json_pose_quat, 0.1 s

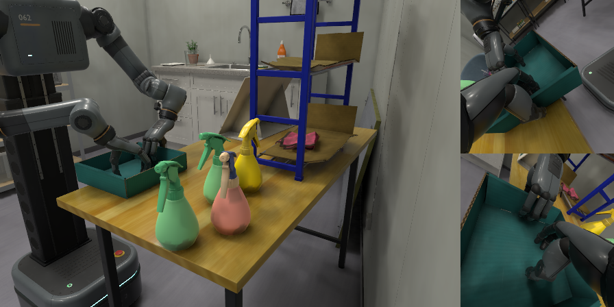R 471 -14 18, 0 0 -100, 50 87 0, 54, tips 17 11 123, 27 85 124, 6 79 124, -16 81 121. L 444 123 23, 0 5 -100, -2 100 5, 33, tips 17 -25 123, 26 -74 124, 6 -76 124, -15 -74 121. Base. Camera 1250 -613 413, -53 78 -34, 83 56 -1
{"right": {"position": [0.471, -0.014, 0.018], "rotation": [0.002, -0.259, -0.966, 0.000], "gripper": 0.054, "thumb": [0.017, 0.011, 0.123], "index": [0.027, 0.085, 0.124], "middle": [0.006, 0.079, 0.124], "ring": [-0.016, 0.081, 0.121]}, "left": {"position": [0.444, 0.123, 0.023], "rotation": [0.001, 0.009, -1.000, -0.024], "gripper": 0.033, "thumb": [0.017, -0.025, 0.123], "index": [0.026, -0.074, 0.124], "middle": [0.006, -0.076, 0.124], "ring": [-0.015, -0.074, 0.121]}, "base": [0.000, 0.000, 0.000]}

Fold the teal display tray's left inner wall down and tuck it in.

{"right": {"position": [0.471, -0.017, 0.002], "rotation": [0.004, -0.258, -0.966, 0.002], "gripper": 0.039, "thumb": [0.017, 0.018, 0.123], "index": [0.027, 0.081, 0.124]}, "left": {"position": [0.446, 0.126, 0.020], "rotation": [0.001, 0.009, -1.000, -0.029], "gripper": 0.030, "thumb": [0.017, -0.027, 0.123], "index": [0.026, -0.070, 0.124], "middle": [0.006, -0.074, 0.124]}}
